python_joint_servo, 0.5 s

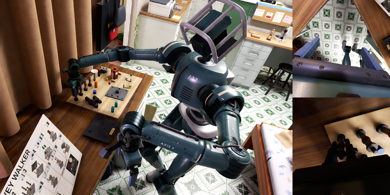R joints 71 41 -77 46 79 -80 44, 583 -415 62, 1 0 -100, -64 -77 0, 21. L joints 106 53 -95 89 99 -98 36, 496 310 292, 0 0 -100, 0 -100 0, 110. Torso joints 375. Base. Camera 672 685 930, -37 -69 -62, -92 37 15
right.servo_j([1.237, 0.711, -1.337, 0.797, 1.377, -1.399, 0.770])
right.gripper.move(0.021)
left.servo_j([1.848, 0.934, -1.654, 1.551, 1.734, -1.714, 0.623])
left.gripper.move(0.110)
torso.move(0.375)
base.move(0.000, 0.000, 0.000)

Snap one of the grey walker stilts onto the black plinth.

right.servo_j([1.277, 0.740, -1.358, 0.858, 1.395, -1.434, 0.803])
right.gripper.move(0.000)
left.servo_j([1.851, 0.934, -1.652, 1.551, 1.735, -1.717, 0.623])
torso.move(0.374)
